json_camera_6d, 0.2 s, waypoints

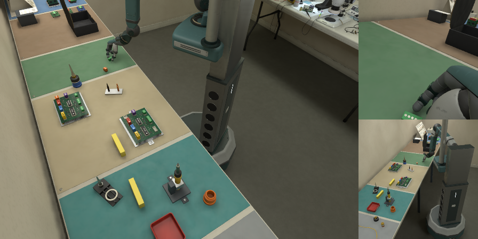R -417 -377 1436, -34 84 42, -73 -51 45, 14, tips 15 26 124, 15 68 125, 6 43 75. Base. Camera 849, 1 -66 -75
{"arm": {"position": [-0.417, -0.377, 1.436], "rotation": [-0.591, 0.153, -0.792, -0.732, -0.515, 0.447], "gripper": 0.014, "thumb": [0.015, 0.026, 0.124], "index": [0.015, 0.068, 0.125], "middle": [0.006, 0.043, 0.075]}, "base": [0.000, 0.000, 0.000]}

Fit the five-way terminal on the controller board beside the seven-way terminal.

{"arm": {"position": [-0.418, -0.377, 1.436], "rotation": [-0.592, 0.154, -0.791, -0.731, -0.515, 0.447], "gripper": 0.007, "thumb": [0.015, 0.031, 0.124], "index": [0.015, 0.064, 0.125], "middle": [0.006, 0.043, 0.074]}, "base": [0.000, 0.000, 0.000]}
